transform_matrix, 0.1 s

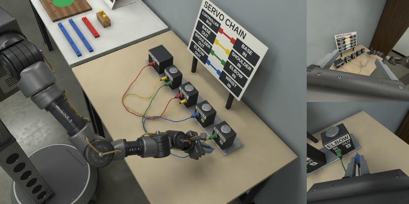R 482 -756 69, 63 -44 -64, -57 -82 1, 13. L 400 38 653, 41 -87 -29, -91 -41 -5, 110. Camera -145 -1010 1199, 46 42 -78, 68 -73 0
right matrix: 0.528 -0.573 0.627 0.482 -0.363 -0.820 -0.443 -0.756 0.768 0.006 -0.641 0.069; gripper: 0.013
left matrix: 0.072 -0.910 0.409 0.400 -0.286 -0.411 -0.865 0.038 0.955 -0.055 -0.290 0.653; gripper: 0.110

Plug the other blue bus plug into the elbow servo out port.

right matrix: 0.587 -0.418 0.693 0.504 -0.266 -0.908 -0.322 -0.759 0.765 0.004 -0.645 0.063; gripper: 0.000
left matrix: 0.072 -0.910 0.409 0.400 -0.286 -0.412 -0.865 0.038 0.955 -0.055 -0.290 0.653
